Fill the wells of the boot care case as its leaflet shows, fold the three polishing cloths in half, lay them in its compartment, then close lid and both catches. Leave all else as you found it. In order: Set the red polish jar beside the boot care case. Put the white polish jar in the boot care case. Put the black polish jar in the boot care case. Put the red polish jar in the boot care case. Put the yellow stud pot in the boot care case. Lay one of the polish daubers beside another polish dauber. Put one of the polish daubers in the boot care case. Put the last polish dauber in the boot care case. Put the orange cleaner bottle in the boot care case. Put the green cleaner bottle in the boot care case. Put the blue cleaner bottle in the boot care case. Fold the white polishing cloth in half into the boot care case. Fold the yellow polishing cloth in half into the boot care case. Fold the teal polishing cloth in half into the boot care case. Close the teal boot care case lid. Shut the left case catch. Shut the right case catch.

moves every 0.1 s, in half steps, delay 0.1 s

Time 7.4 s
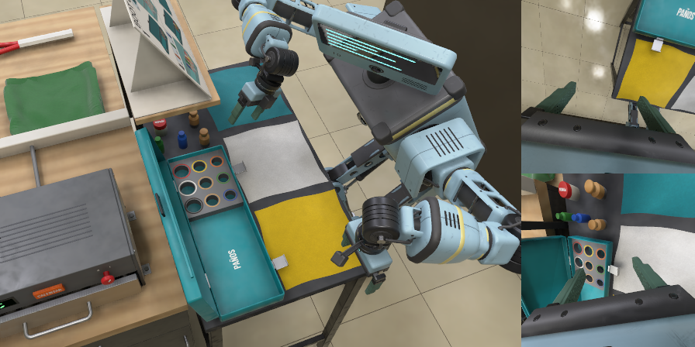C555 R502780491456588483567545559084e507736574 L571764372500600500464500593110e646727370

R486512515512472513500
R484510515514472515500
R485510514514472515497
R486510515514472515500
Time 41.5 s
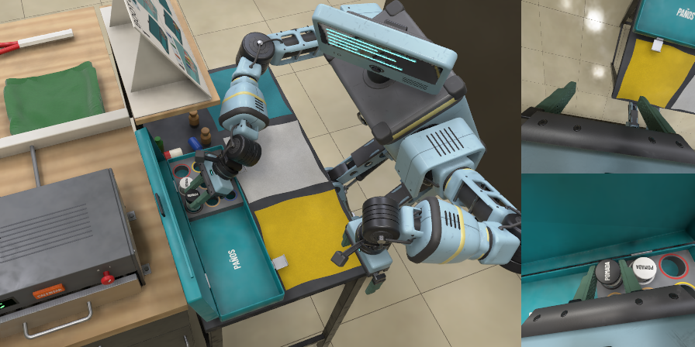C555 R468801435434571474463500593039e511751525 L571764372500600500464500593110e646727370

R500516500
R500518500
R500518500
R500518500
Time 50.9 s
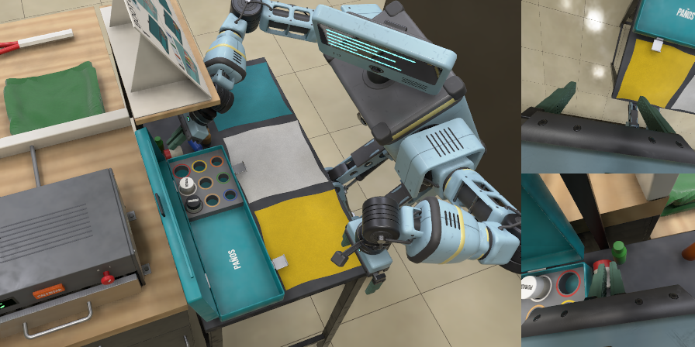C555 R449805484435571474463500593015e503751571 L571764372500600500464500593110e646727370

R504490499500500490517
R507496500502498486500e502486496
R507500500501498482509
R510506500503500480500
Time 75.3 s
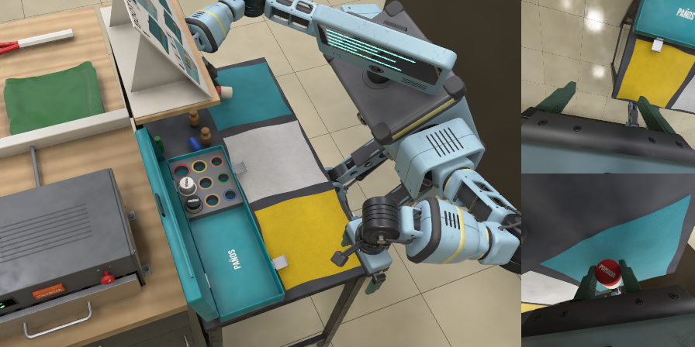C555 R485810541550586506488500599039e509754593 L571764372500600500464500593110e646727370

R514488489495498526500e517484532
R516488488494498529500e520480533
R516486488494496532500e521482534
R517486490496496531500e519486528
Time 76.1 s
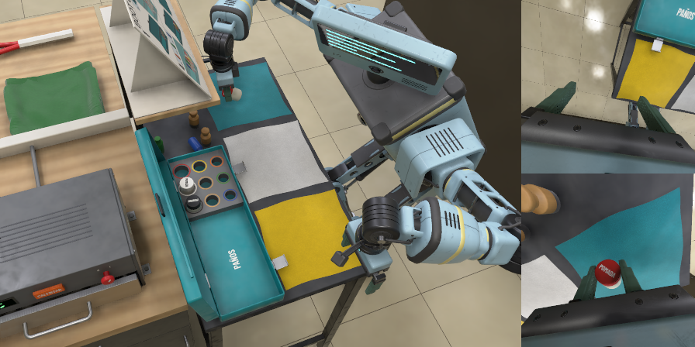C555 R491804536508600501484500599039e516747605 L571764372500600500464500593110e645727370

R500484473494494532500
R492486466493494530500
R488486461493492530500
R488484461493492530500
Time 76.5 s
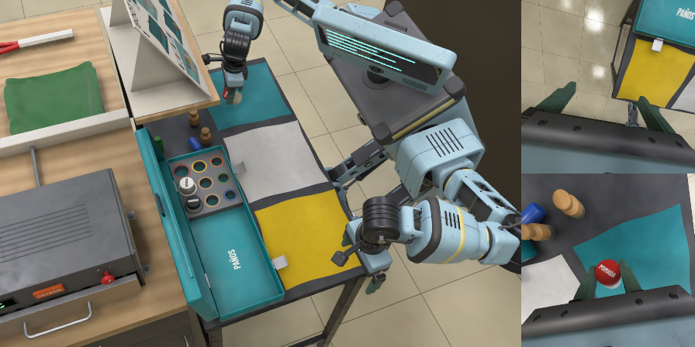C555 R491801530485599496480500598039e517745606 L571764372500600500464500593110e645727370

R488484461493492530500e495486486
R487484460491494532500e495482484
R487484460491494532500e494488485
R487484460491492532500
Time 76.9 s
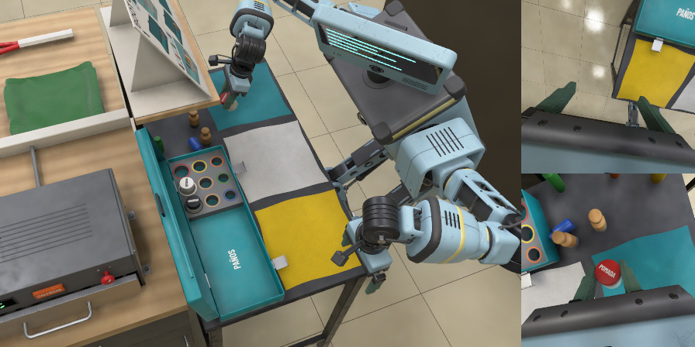C555 R488797521463592490475500597039e516742603 L571764372500600500464500593110e646727370

R489482456492492529500
R492484449492492529500
R496486438492494526500
R500488427491494524500
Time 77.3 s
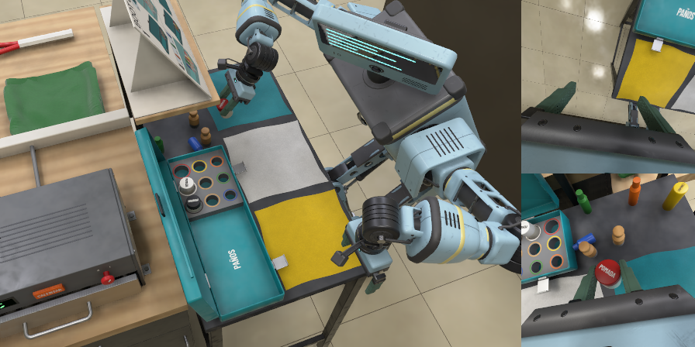C555 R486794511444581482469500595039e513741598 L571764372500600500464500593110e646727370

R501486422491494522500
R501488422493494520500e479488428
R498490424492494519500e483492428
R492492426492494516500e486494435
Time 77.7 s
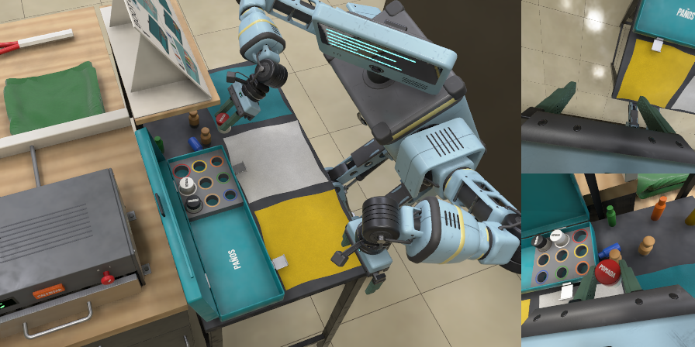C555 R486791494433570475465500594039e508739584 L571764372500600500464500593110e646727370

R478496434496496511500e488502441
R466498441498498507500e490508447
R458502444e492508453
R455504446
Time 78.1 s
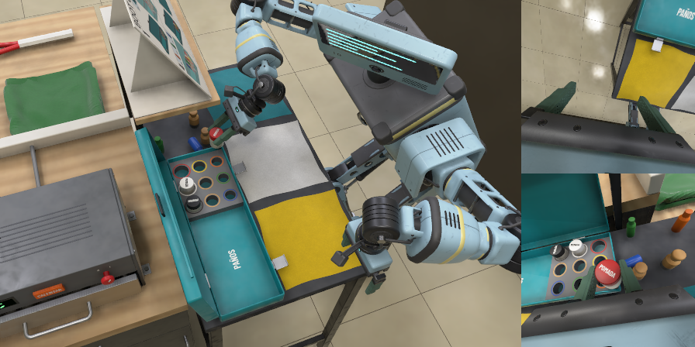C555 R480791480429565472463500593039e506739571 L571764372500600500464500593110e646727370

R451506452
R452508456
R450510463
R450512473
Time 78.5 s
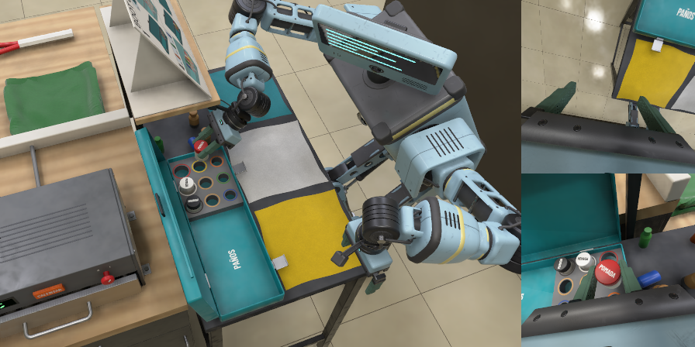C555 R470792470429565472463500593039e505742562 L571764372500600500464500593110e646727370

R449514478
R454516482
R465520486
R478522491
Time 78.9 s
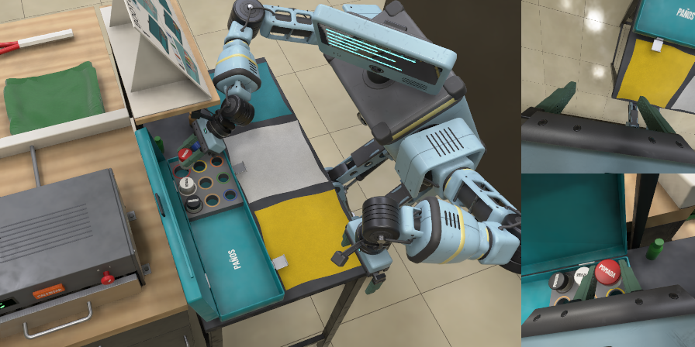C555 R459795466429564472463500593039e504745557 L571764372500600500464500593110e646727370

R488522494
R493520498e500504493
R497512500
R499506498
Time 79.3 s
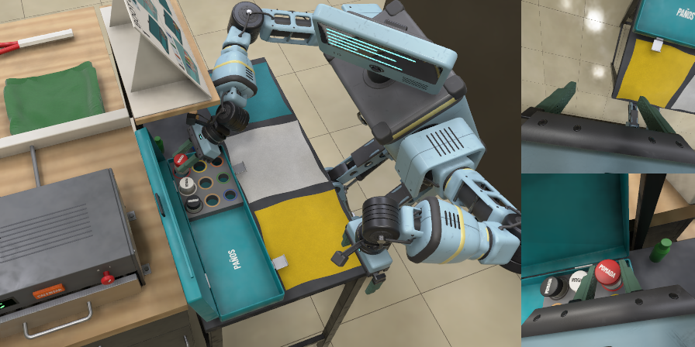C555 R457800464429564472463500593039e503748554 L571764372500600500464500593110e646727370

hold
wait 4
R498502501
R497504500
R497508500
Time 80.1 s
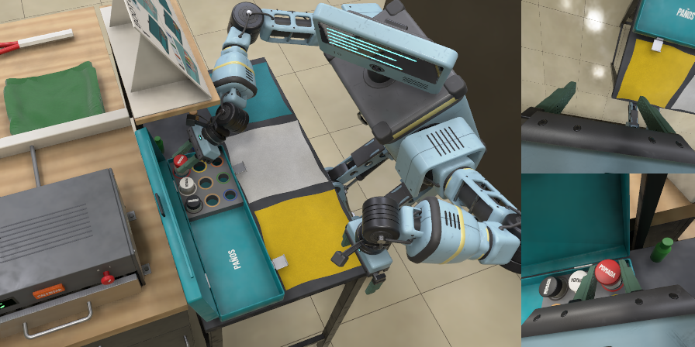C555 R457800464429564472463500593039e503748554 L571764372500600500464500593110e646726370

R499512498
R500514500
R500516500
R500516500
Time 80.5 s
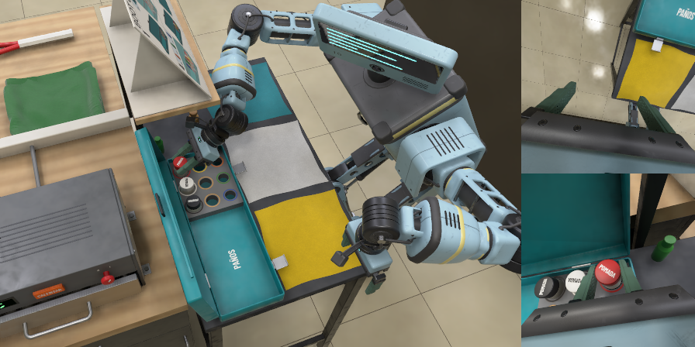C555 R456803464429564472463500593039e503750554 L571764372500600500464500593110e646726370

R502516499
R502514499
R500510500
R500506500
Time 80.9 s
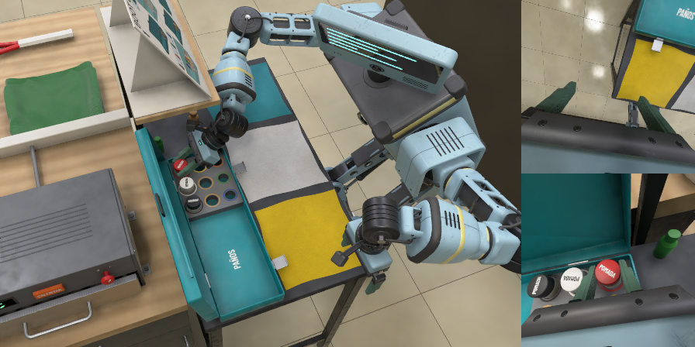C555 R456806464429564472463500593039e503752553 L571764372500600500464500593110e646726370

hold
hold
R500500500
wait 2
R500500500500500500510
R500500500500500500506
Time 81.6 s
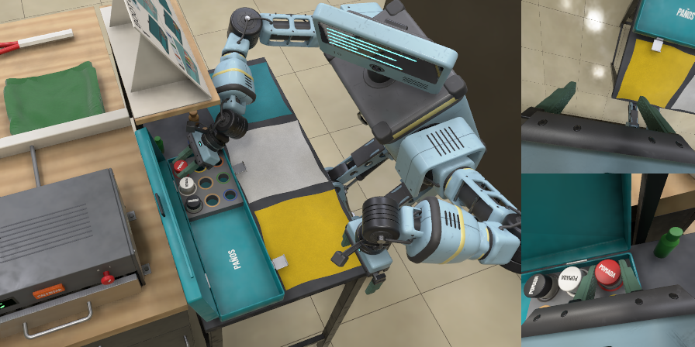C555 R456807464429564472463500593039e503752553 L571764372500600500464500593110e646726370

hold
hold
hold
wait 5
R503498500
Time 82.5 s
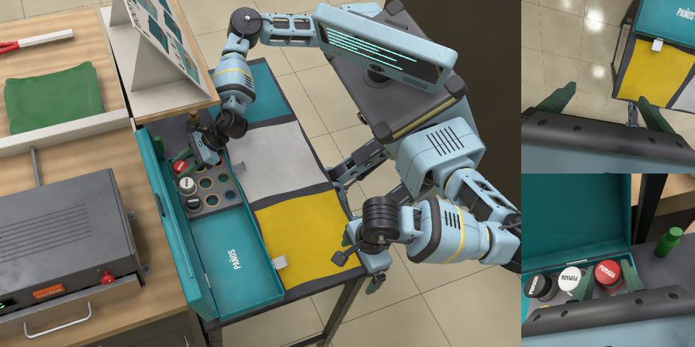C555 R456807464429564472463500593045e503752553 L571764372500600500464500593110e646726370

R507492502
R512480506502500499500
R520470510
R528462514500500497500
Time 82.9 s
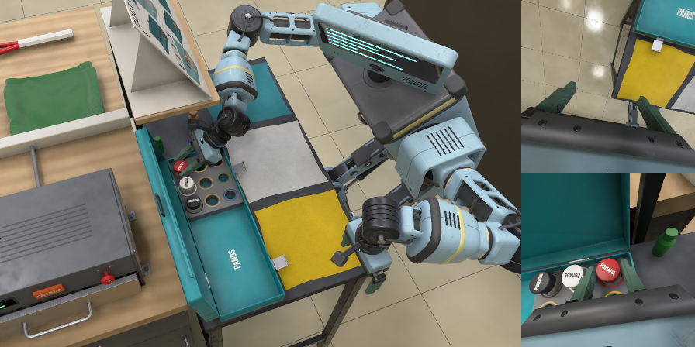C555 R458804465429565472463500593045e503751554 L571764372500600500464500593110e646726370

R530458517502500496503
R526458528502500496500
R520466543502500496500
R508480564502500496500
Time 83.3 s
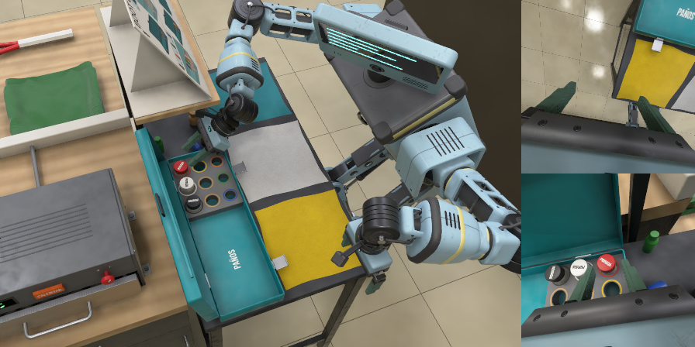C555 R464796470431567472463500593048e504745559 L571764371500600500464500593110e646726370

R496486581502500496504e509486578
R491492592e513492588
R489492596500500497503e518496591
R489494596502500496500
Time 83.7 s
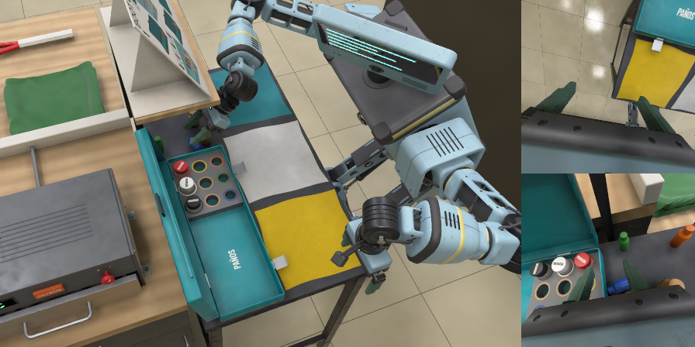C555 R464793487432569473463500593055e505742575 L571764372500600500464500593110e646727370

R486492595502502496500
R484498595
R478500594500500497500
R472504593
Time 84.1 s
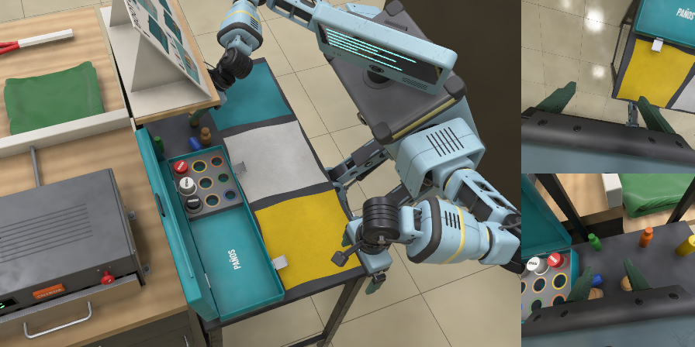C555 R461792508434570474463500593055e511744595 L571764371500600500464500593110e646727370

R470504590e539514568
R468506591e542514566
R467504590
R466506588
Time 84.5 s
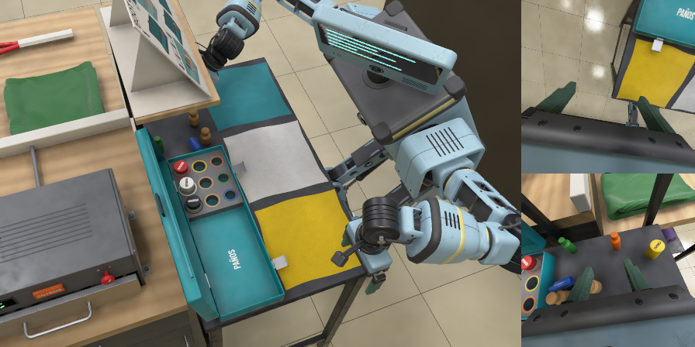C555 R454793528434571473463501593055e520747611 L571764371500600500464500593110e646727370

R465510584
R464514572
R462518559
R464518542
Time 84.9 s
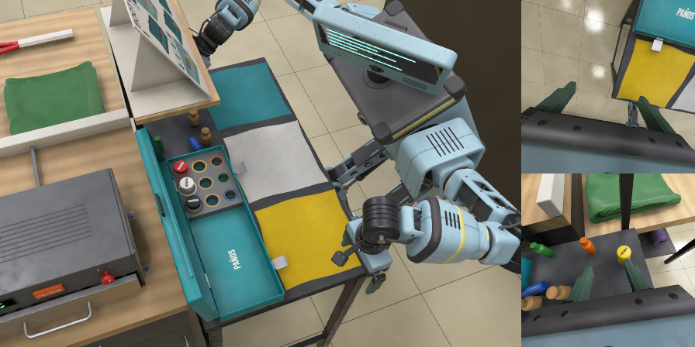C555 R447795544434571473463501593055e527752621 L571764372500600500464500593110e646727370

R470518530
R480514517
R490508507
hold
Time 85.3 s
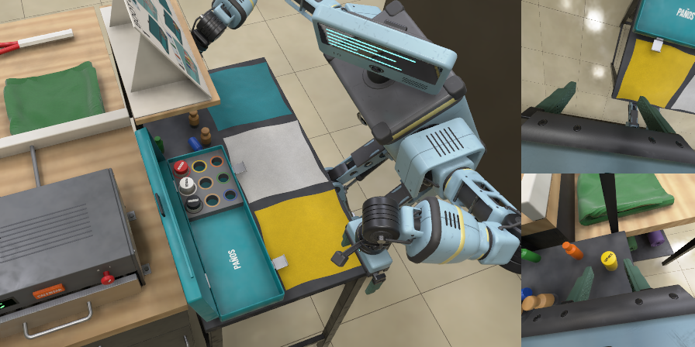C555 R441799550434571473463501593055e528754622 L571764372500600500464500593110e646727370

R500500500
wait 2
R497502500
R496504498502500499497
R489514496
R481522492500500500497e486494485
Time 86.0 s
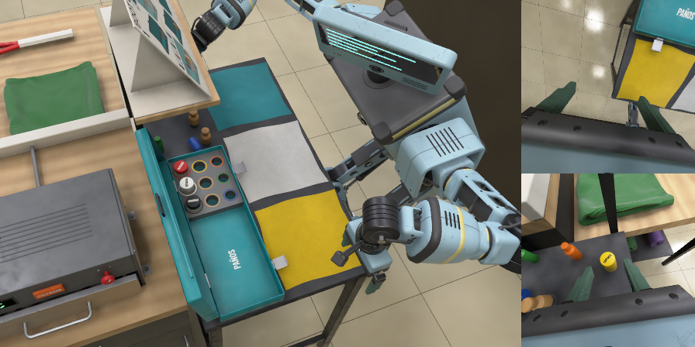C555 R441799550434571474463500593052e528754621 L571764372500600500464500593110e646727370

R476530491
R473530488
R474532489
R478526491500500500497
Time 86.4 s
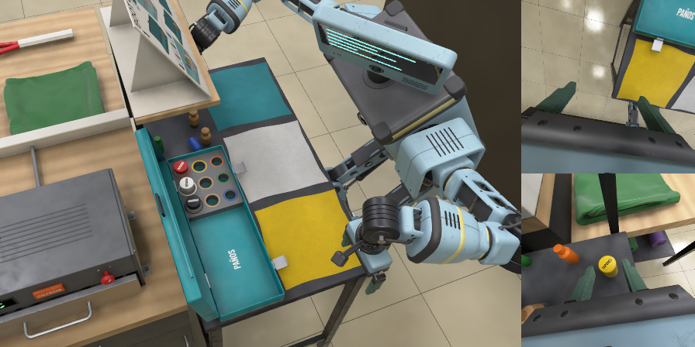C555 R436805548435571474463500593049e524754617 L571764372500600500464500593110e646727370

R486518495
R493508498
hold
hold
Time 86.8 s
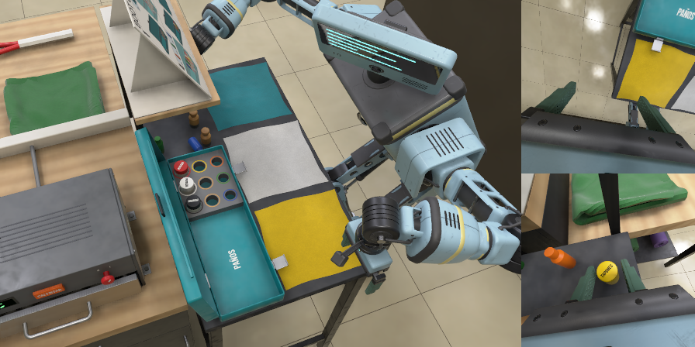C555 R433809547435571474463500593046e521755615 L571764372500600500464500593110e646727370

hold
R500500500500500500495
hold
R500500500500500500495
hold
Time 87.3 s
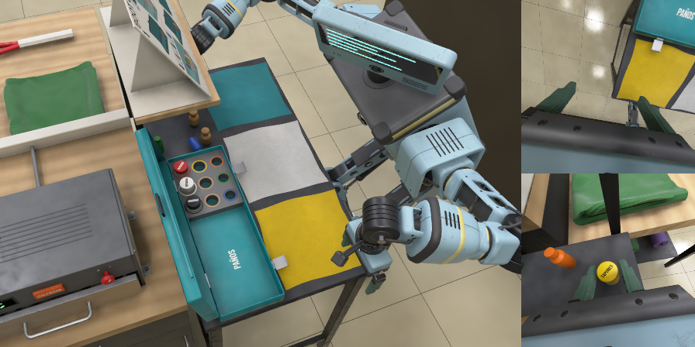C555 R433809547435571474463500593041e521755615 L571764372500600500464500593110e646727370

R500500500500500500495
hold
R500500500500500500495
hold
R500500500500500500495
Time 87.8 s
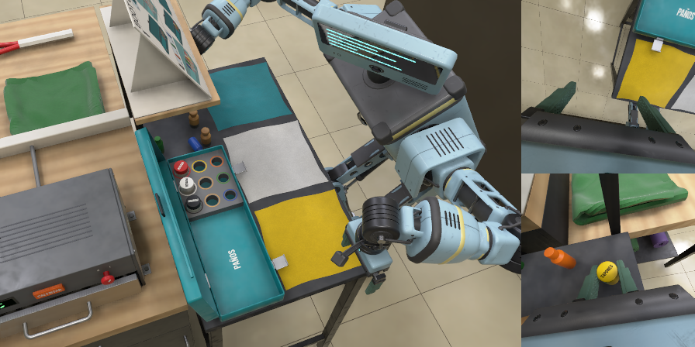C555 R433809547435571474463500593031e521755615 L571764372500600500464500593110e646727370

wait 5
R500498500
R501494502
R503486500
R507480500
R519474496
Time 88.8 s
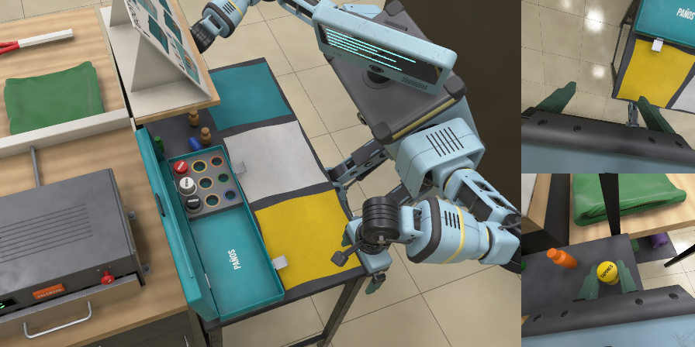C555 R433807547435571474463500593031e522755615 L571764372500600500464500593110e646727370

R531470492
R546468485
R560468480
R565468476
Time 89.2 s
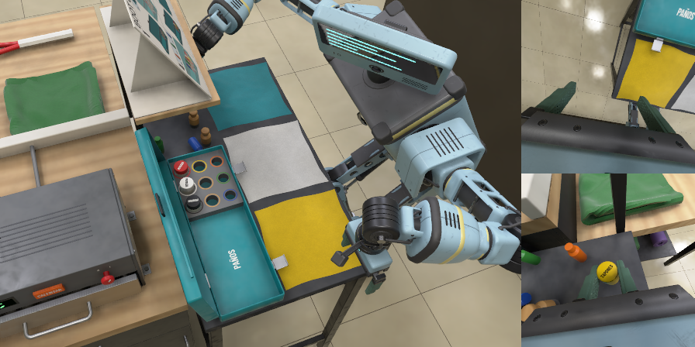C555 R441801544435571474463500593031e524754618 L571764372500600500464500593110e646727370

R566472475
R567472472500500500500e510486507
R564472472
R560476463
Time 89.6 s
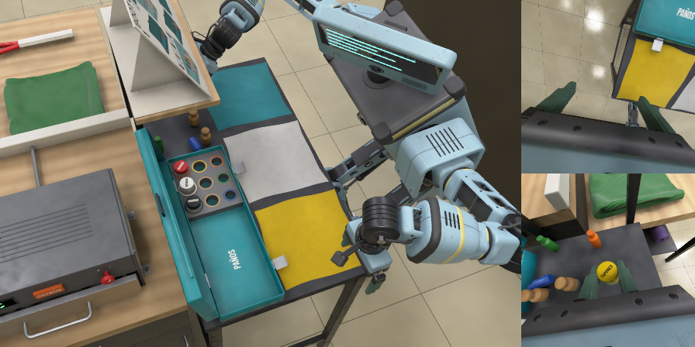C555 R455794539434571474463500593031e527752621 L571764372500600500464500593110e645727370

R554482449
R546490435
R541494424
R537496420e457470440
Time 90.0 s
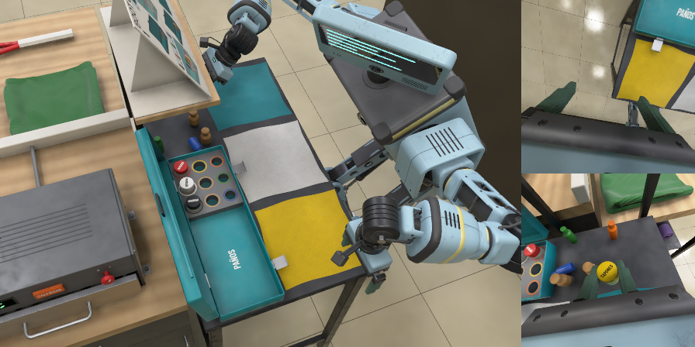C555 R466791527434571474463500593031e524749617 L571764372500600500464500593110e645727370

R537494420
R537494420
R537496420
R536496418
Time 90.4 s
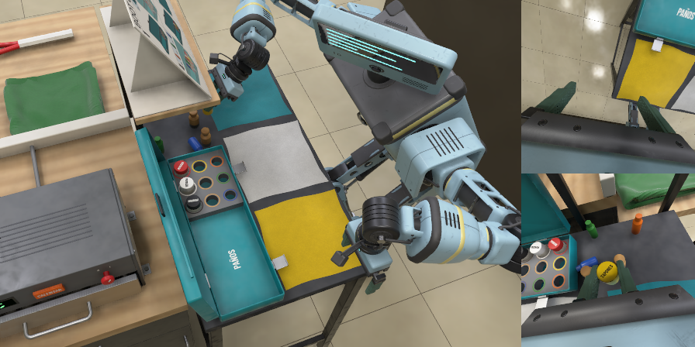C555 R474790510435571474463500593031e515743602 L571764372500600500464500593110e646727370

R533496420e472476416
R524500422e476480415
R510502423e480488420
R494508425e482498423
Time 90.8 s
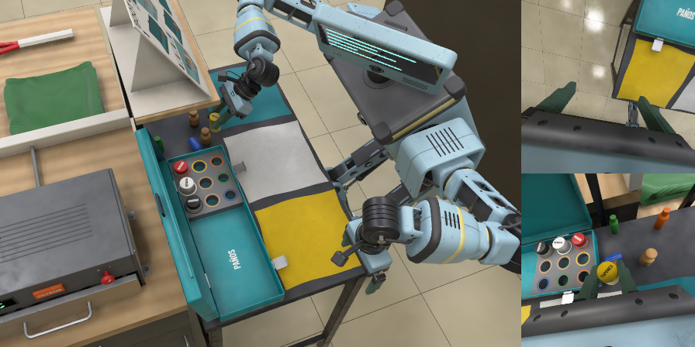C555 R480789493434571474463500593031e509738584 L571764372500600500464500593110e645727370

R483510428e486504431
R477512430e490504433
R476514435e492510436
R473516448e494512449
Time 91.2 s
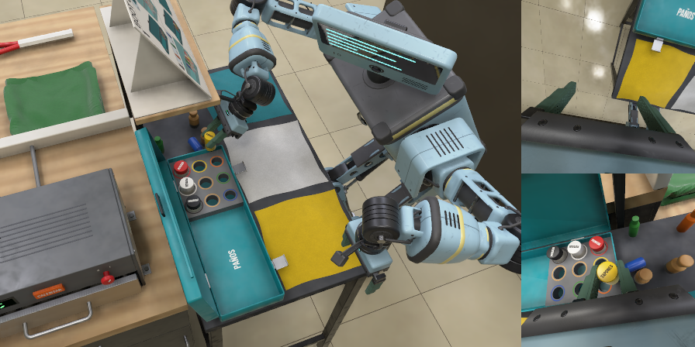C555 R476792477435571474463500593031e506739568 L571764372500600500464500593110e646727370

R471522462
R473524478
R478526487
R485524494
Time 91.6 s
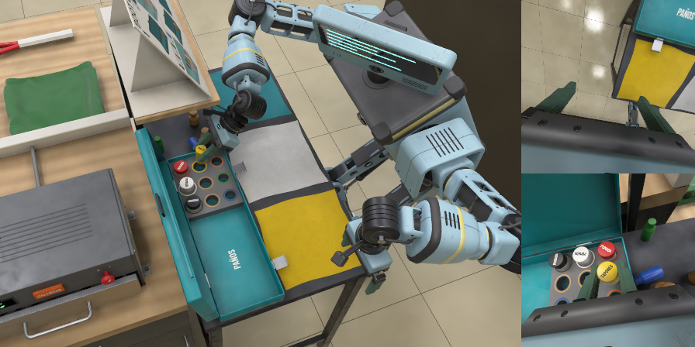C555 R471797470435571474463500593031e505742559 L571764372500600500464500593110e646727370

R493520498
R497512500
hold
hold
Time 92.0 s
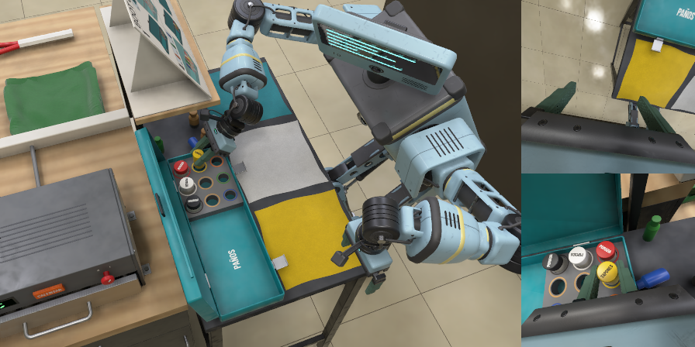C555 R469800469435571474463500593031e504745558 L571764372500600500464500593110e646727370

R500500500
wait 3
R500502500
R502506499
R502510499
R502512499
